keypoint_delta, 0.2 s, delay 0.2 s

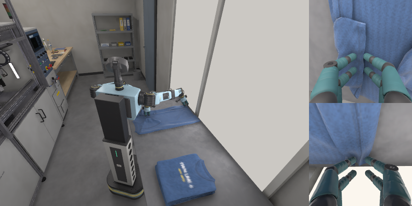R 383 964 1410, 45 89 12, -26 0 96, 18, tips 18 -17 131, 19 18 131, -19 19 131, -19 -17 131. L -79 965 1219, -5 97 22, 21 23 -95, 15, tips 19 14 131, 19 -17 131, -19 -17 131, -19 17 131. Base. Camera 1810, 0 56 83, 100 -1 0

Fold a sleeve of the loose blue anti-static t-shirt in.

R500501501495499516504499485t500509500i500493500m500494500r500508500 L500501503497496513503503485t500490500i500508500m500508500r500492500 B500500500
